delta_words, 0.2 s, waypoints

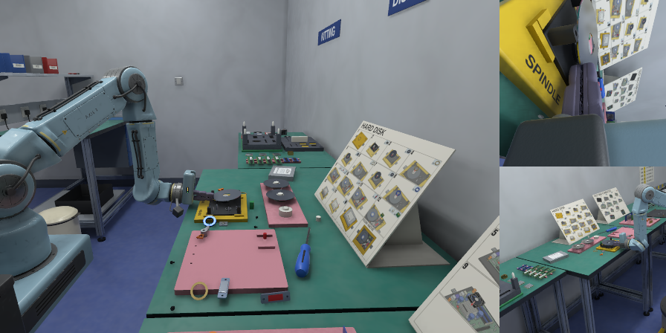R -129 366 887, 99 12 3, 12 -99 0, 1. Base. Camera 1219, 0 29 96, 100 0 0

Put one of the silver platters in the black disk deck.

R down 2 tipaway 0 close 1
